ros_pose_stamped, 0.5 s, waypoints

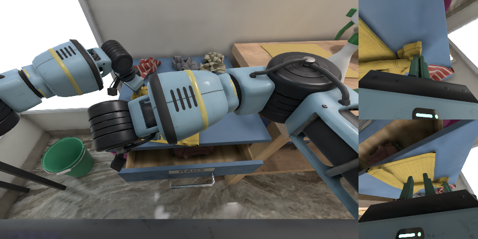R 455 96 205, 54 -6 -84, 13 99 2, 25. L 687 191 162, 37 3 -93, 58 78 25, 3. Base. Head 0 52. Camera 208 0 568, 62 0 -79, 0 -100 0
right_pose: {position: {x: 0.4554, y: 0.0964, z: 0.2048}, orientation: {x: 0.066, y: 0.956, z: -0.009, w: 0.286}}
right_gripper: {position: 0.0254}
left_pose: {position: {x: 0.6870, y: 0.1915, z: 0.1619}, orientation: {x: 0.324, y: 0.927, z: 0.074, w: 0.172}}
left_gripper: {position: 0.0029}
base: {forward: 0.0000, left: 0.0000, turn_left: 0.000}
head: {pan: 0.000, tilt: 0.906}

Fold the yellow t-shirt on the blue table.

right_pose: {position: {x: 0.4552, y: 0.1068, z: 0.2024}, orientation: {x: 0.065, y: 0.954, z: -0.007, w: 0.292}}
left_pose: {position: {x: 0.6870, y: 0.1926, z: 0.1585}, orientation: {x: 0.340, y: 0.921, z: 0.076, w: 0.171}}
left_gripper: {position: 0.0000}
base: {forward: 0.0001, left: 0.0000, turn_left: 0.000}
